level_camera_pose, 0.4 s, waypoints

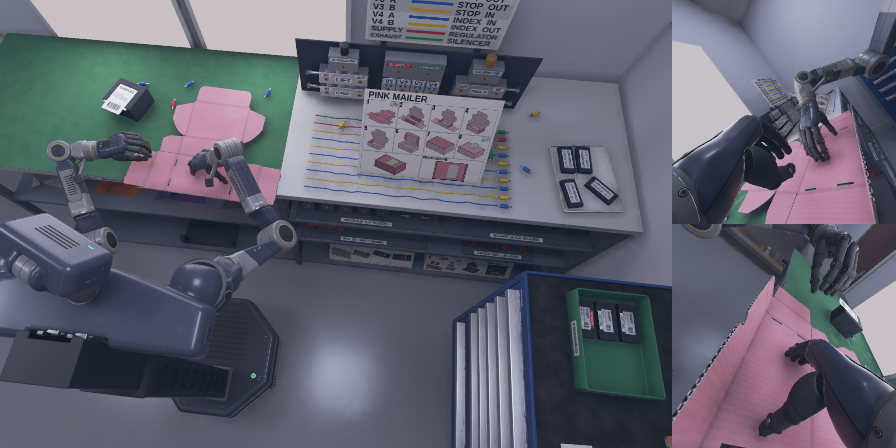R -452 1275 708, -3 100 2, -95 -3 30, 96, tips 16 -12 123, 21 106 124, 4 107 125, -13 107 121, -28 105 102. L -635 1179 732, 68 72 14, -71 69 -15, 13, tips 15 -33 124, 21 -60 125, 4 -61 126, -12 -61 122, -28 -63 109. Base. Camera 2140, -1 92 38, 100 1 0
R387819427497600502405497530096t500500500i500500500m500500500r500500500l500500500 L341795433568572514429569485013t500500500i500500500m500500500r500500500l500500500 B500500500

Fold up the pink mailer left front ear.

R387823426500600500404500529088t495506501i500501500m501503501 L334800414550585516421552469035t500513500i500487500m500487500r500487500l501487500
